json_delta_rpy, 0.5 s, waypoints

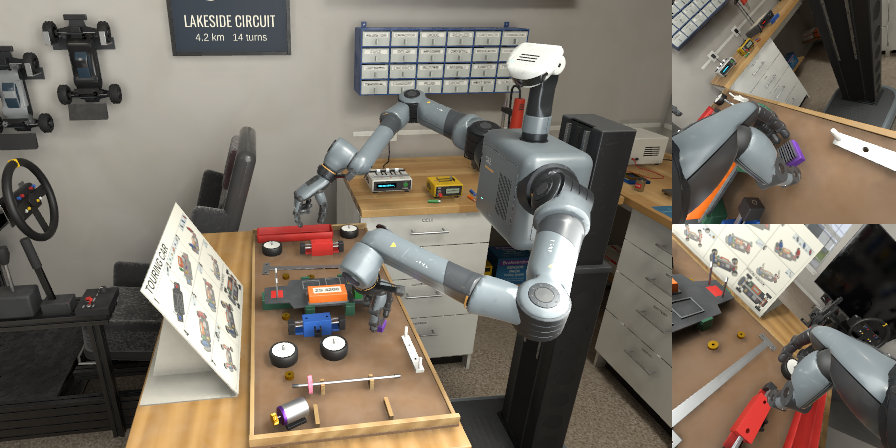R 605 -191 134, 0 0 -100, 98 21 0, 29, tips 17 15 123, 26 77 124, 6 44 75, -13 41 67. L 461 181 35, 0 0 -100, 46 89 0, 48, tips 17 -14 124, 26 -78 125, 6 -79 125, -13 -40 66. Base. Camera 670 1166 737, -10 -91 -41, -99 10 1

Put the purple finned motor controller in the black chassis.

{"right": {"position": {"x": 0.1, "y": -0.1, "z": -0.3}, "grip": 0.31, "thumb": {"thumb_x": 0.1, "thumb_y": -0.4, "thumb_z": 0.0}, "index": {"index_x": -0.2, "index_y": 0.0, "index_z": 0.0}, "middle": {"middle_x": 0.0, "middle_y": -0.6, "middle_z": -0.3}, "ring": {"ring_x": -0.1, "ring_y": 0.0, "ring_z": 0.1}}, "left": {"position": {"x": 0.4, "y": 0.4, "z": -7.8}, "grip": 0.43, "thumb": {"thumb_x": 0.0, "thumb_y": -5.5, "thumb_z": 0.0}, "index": {"index_x": -0.4, "index_y": 5.3, "index_z": 0.0}, "middle": {"middle_x": 0.0, "middle_y": 4.9, "middle_z": 0.0}, "ring": {"ring_x": -0.2, "ring_y": -0.1, "ring_z": -0.7}}}
